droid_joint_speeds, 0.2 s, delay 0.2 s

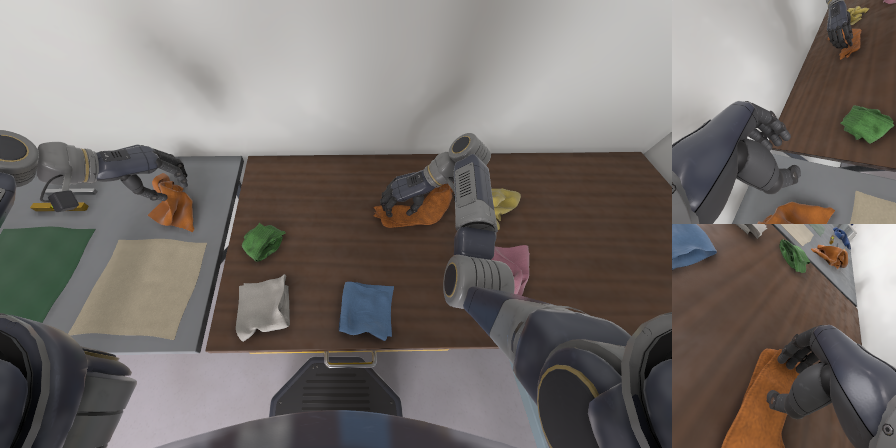R joints 10 44 0 48 38 -98 -98, 549 -180 834, 0 2 -100, -1 100 2, 39, tips 15 20 124, 21 74 125, 4 74 125, -12 75 122, -28 77 109. L joints 81 71 -81 79 113 -67 -63, 496 364 1000, 15 -19 -97, -61 76 -24, 36, tips 15 -21 124, 21 -72 125, 4 -72 125, -12 -72 122, -28 -74 109. Torso joints 623. Base. Head 0 57. Camera 103 1 1471, 54 0 -84, 0 -100 0

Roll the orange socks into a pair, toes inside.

[-0.01, -0.02, 0.00, -0.03, 0.00, 0.04, -0.02, 0.59, 0.000, 0.000, 0.000, 0.000, 0.000, 0.000, 0.000, 0.000, 0.000, 0.000, 0.000, 0.000, 0.000, 0.000, 0.000, 0.00, 0.00, 0.00, 0.00, 0.00, 0.00, 0.00, 0.63, 0.000, 0.000, 0.000, 0.000, 0.000, 0.000, 0.000, 0.000, 0.000, 0.000, 0.000, 0.000, 0.000, 0.000, 0.000, 0.000, 0.000, 0.000, 0.00, 0.00, 0.00]
